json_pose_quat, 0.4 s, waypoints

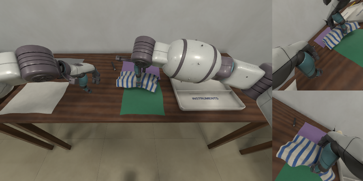R 704 -23 909, 0 1 -100, 99 -17 0, 80, tips 21 5 153, 30 107 154, 6 106 154. L 609 225 933, 9 0 -100, -95 31 -8, 40, tips 21 -28 153, 30 -88 155, 6 -88 155. Base. Head 0 49. Camera 233 0 1322, 66 0 -75, 0 -100 0
{"right": {"position": [0.704, -0.023, 0.909], "rotation": [0.003, -0.764, -0.646, -0.002], "gripper": 0.080, "thumb": [0.021, 0.005, 0.153], "index": [0.030, 0.107, 0.154], "middle": [0.006, 0.106, 0.154]}, "left": {"position": [0.609, 0.225, 0.933], "rotation": [0.036, -0.588, 0.808, -0.024], "gripper": 0.040, "thumb": [0.021, -0.028, 0.153], "index": [0.030, -0.088, 0.155], "middle": [0.006, -0.088, 0.155]}, "base": [0.000, 0.000, 0.000], "head": [0.003, 0.849]}

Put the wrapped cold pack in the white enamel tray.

{"right": {"position": [0.704, -0.024, 0.910], "gripper": 0.066, "thumb": [0.023, 0.025, 0.153], "index": [0.030, 0.094, 0.154], "middle": [0.006, 0.098, 0.154]}, "left": {"position": [0.609, 0.226, 0.934], "rotation": [0.039, -0.590, 0.806, -0.027], "thumb": [0.022, -0.028, 0.153], "index": [0.030, -0.088, 0.154], "middle": [0.005, -0.088, 0.155]}, "base": [0.002, -0.015, 0.000], "head": [0.004, 0.848]}
